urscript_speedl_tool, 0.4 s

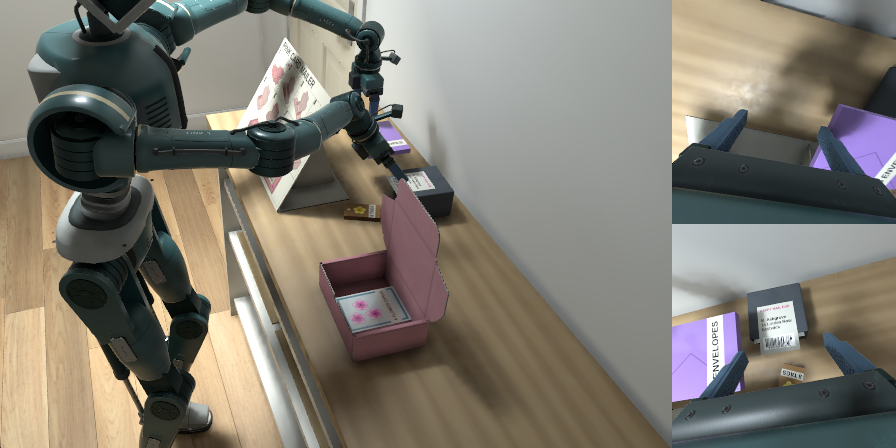R 163 845 1301, 56 81 20, 33 0 -94, 105. L 106 849 1563, -1 100 1, 34 1 -94, 98. Base. Camera 989, 2 62 79, 100 -4 0

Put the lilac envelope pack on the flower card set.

speedl(in_tool([0.042, 0.043, -0.076, 0.00, 0.00, 0.00]), a=5) # right
rq_move(7) # right
speedl(in_tool([-0.008, 0.046, -0.085, 0.00, 0.00, 0.00]), a=5) # left
rq_move(25) # left
set_base([0.000, 0.000, 0.000])
